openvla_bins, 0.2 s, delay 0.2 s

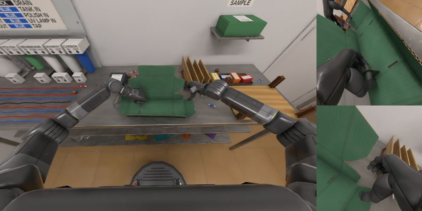R 187 -73 679, -24 46 86, -14 -89 43, 63, tips 15 8 124, 21 86 125, 4 86 125, -13 86 121, -27 89 109. L -116 -19 693, -1 36 93, -100 5 -3, 0, tips 18 -40 105, 19 -55 106, 7 -46 61, -10 -43 56, -22 -42 51. Base. Head -1 51. Camera 575, 0 -59 -80

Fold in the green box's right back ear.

125 138 126 128 128 128 167 128 128 128 128 128 128 128 128 128 128 128 128 128 128 128 128 128 128 128 128 128 0 128 128 128 128 128 128 128 128 128 128 128 128 128 128 128 128 128 128 128 128
